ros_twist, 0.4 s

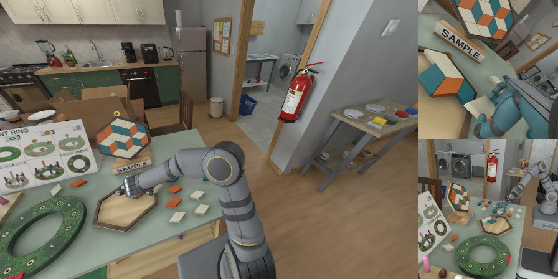R 453 223 866, 2 3 -100, 92 -39 1, 21, tips 13 15 91, 14 61 92, 5 38 54. Base. Camera 19 127 1449, 72 -30 -63, -38 -93 0

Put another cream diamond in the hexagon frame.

twist: {linear: {x: -0.004, y: 0.085, z: -0.036}, angular: {x: -0.01, y: 0.00, z: -0.25}}
gripper: {position: 0.006}
thumb: {thumb_x: 0.000, thumb_y: 0.000, thumb_z: 0.000}
index: {index_x: 0.000, index_y: 0.000, index_z: 0.000}
middle: {middle_x: 0.000, middle_y: 0.000, middle_z: 0.000}
cmd_vel: {linear: {x: 0.000, y: 0.000}, angular: {z: 0.000}}
